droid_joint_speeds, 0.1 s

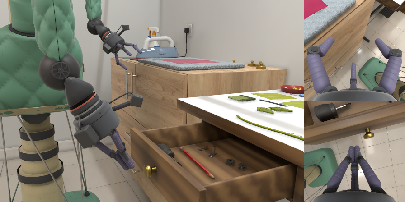R joints 86 16 62 75 95 30 -18, 185 -576 29, 52 -11 -85, 24 -93 27, 2. L joints 15 16 48 117 136 42 3, 425 65 207, 56 -57 -60, -45 -82 35, 102. Torso joints 235. Camera 16 -1096 295, 39 89 -22, 92 -40 0

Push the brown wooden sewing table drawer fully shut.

[-0.15, 0.03, 0.00, -0.05, 0.11, -0.02, 0.08, 1.00, 0.00, 0.00, 0.00, 0.00, 0.00, 0.00, 0.00, 0.00, 0.000]
